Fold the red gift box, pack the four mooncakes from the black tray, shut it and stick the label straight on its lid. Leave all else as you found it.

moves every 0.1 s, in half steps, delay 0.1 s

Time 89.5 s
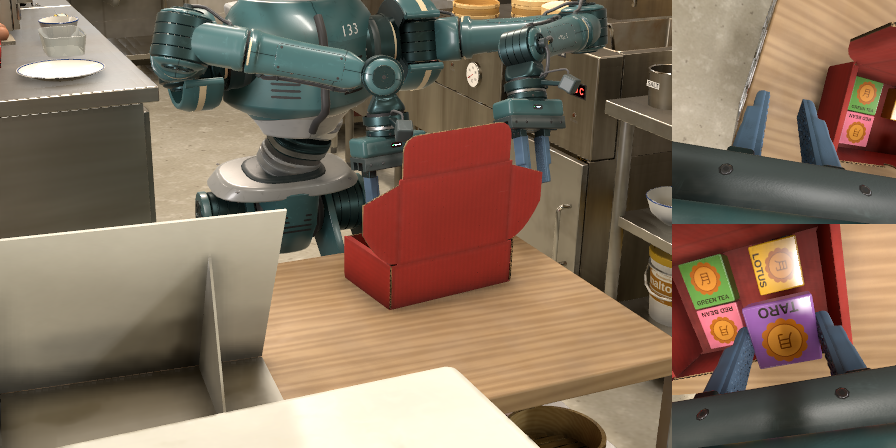C521 R522644631510598481412500453055e442578646 L578637656509590457413486452027e613592745

R496538505e501508497
R494572510
R496582509
R497576504
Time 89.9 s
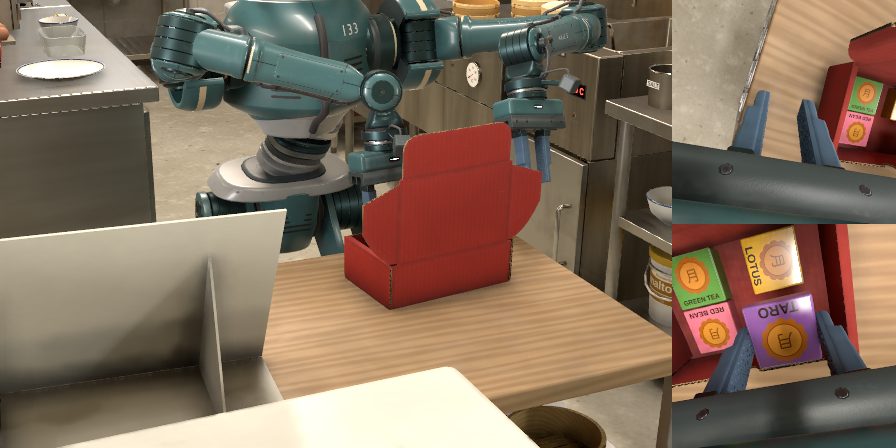C521 R521652632510598481412500453055e443580645 L578637656509590457413486452027e613592745

R501552497
R504530494500500500510
R504514494
hold
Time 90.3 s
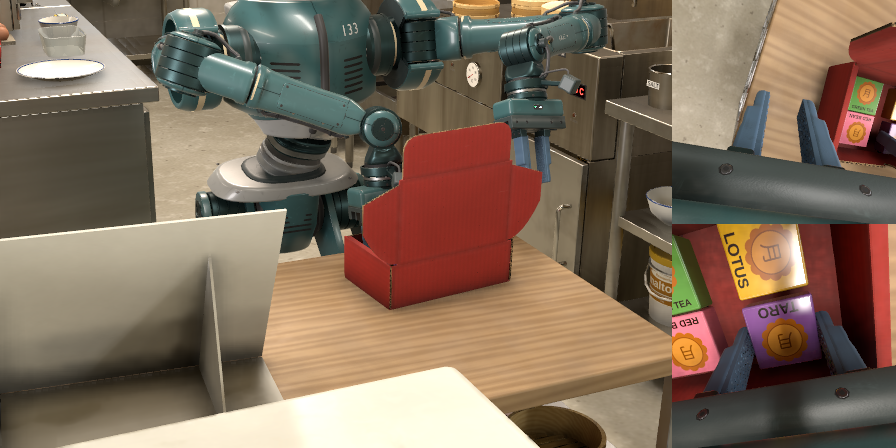C521 R521665632510598481412500453055e445587644 L578637656509590457413486452027e613592745

R500500500
hold
hold
hold
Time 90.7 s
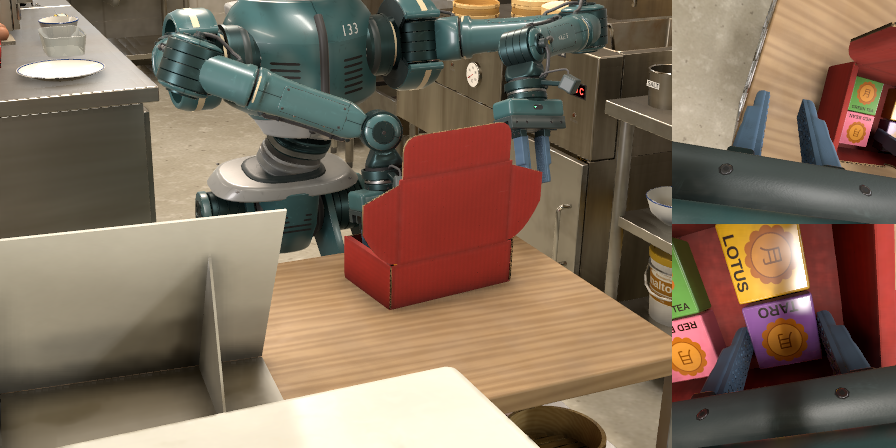C521 R521665631510598481412500453063e445587644 L578637656509590457413486452027e613592745

hold
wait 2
R500448500 L454508472521502501500
R499396498 L409516445542504503500
R495384494 L403526437547504505500
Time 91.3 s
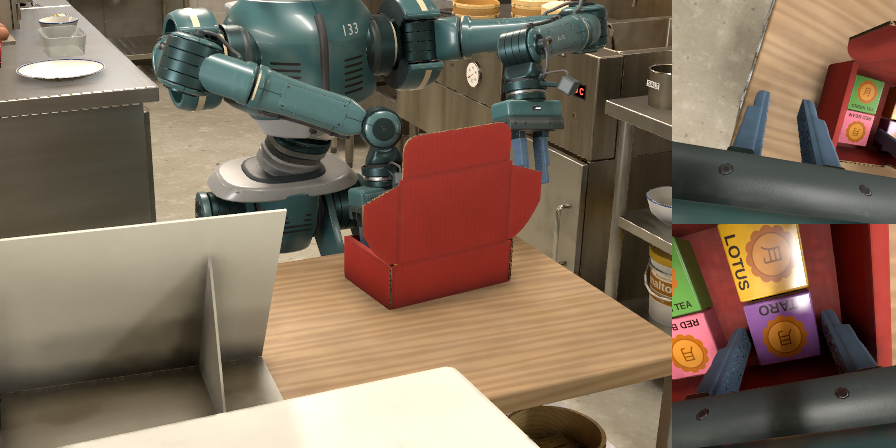C521 R522661632510598481412499453065e444585644 L574638654508592463413489452027e611591738

R489394492502500499487e477452512 L421542446547504508495
R474430480505500493500e453472504 L461578459536502509500
R454468463510500484474 L495602469522500509493
R442490453514500479500 L507572483510500506500
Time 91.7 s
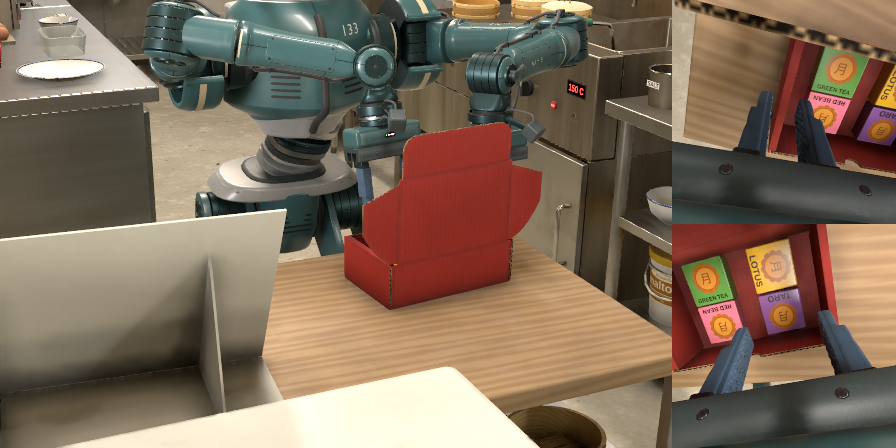C521 R518639629512598482412503453056e437575646 L558649642503600496412501453022e596593710

R440494452515500481479 L504524495501500502491
R435492452513500482500
R439496450512498480483
R444496448512500480500
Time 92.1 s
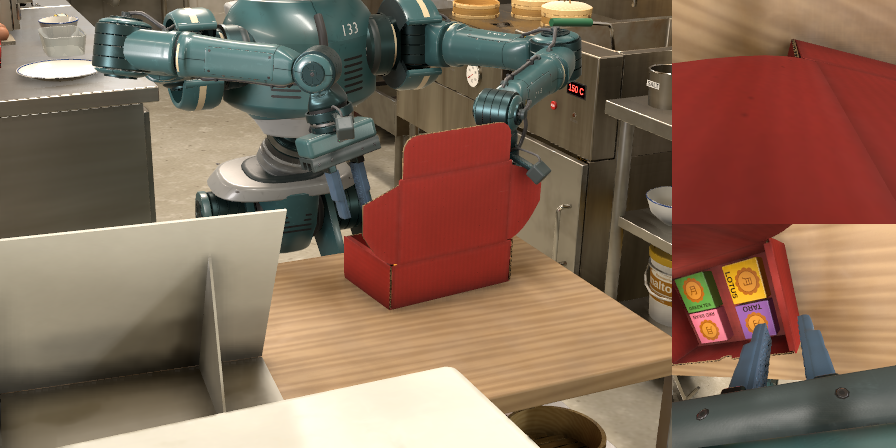C521 R505637619527596493414521454026e418581645 L558658640500600501412501453009e594598707

R454494445512500480491 L502498499500500500497
R478494430511500481500
R502496416506502481494e522518491 L500500500
R530496404503504480500 L500500500e501494502
